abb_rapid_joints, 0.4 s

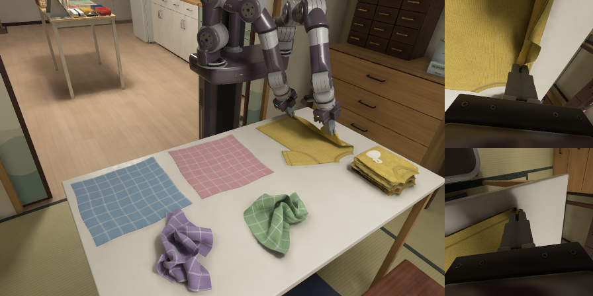R joints -31 0 90 70 83 30 -50, 298 83 810, -4 55 -83, -5 83 55, 3. L joints -25 55 11 76 -33 45 53, 531 67 840, 14 37 -92, -7 93 36, 3. Torso joints 690. Base. Camera 1140 -853 1420, -69 47 -56, 54 84 4
T_ROB_R: MoveAbsJ [-31.4,0.4,89.5,69.6,83.5,29.6,-50.2], vmax, fine, tool0;
T_ROB_R: g_MoveTo 3.3;
T_ROB_L: MoveAbsJ [-24.9,55.1,10.9,75.7,-33.5,45.3,52.7], vmax, fine, tool0;
T_ROB_L: g_MoveTo 3.4;
Set_torso [690.2];
Set_base [0.0,0.0,0.0];

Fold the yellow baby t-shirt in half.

T_ROB_R: MoveAbsJ [-23.3,2.4,93.5,67.9,91.7,40.9,-65.8], vmax, fine, tool0;
T_ROB_R: g_MoveTo 1.7;
T_ROB_L: MoveAbsJ [-31.0,64.8,7.8,67.8,-38.6,52.8,59.4], vmax, fine, tool0;
T_ROB_L: g_MoveTo 1.6;
Set_torso [686.6];
Set_base [0.1,0.0,0.0];
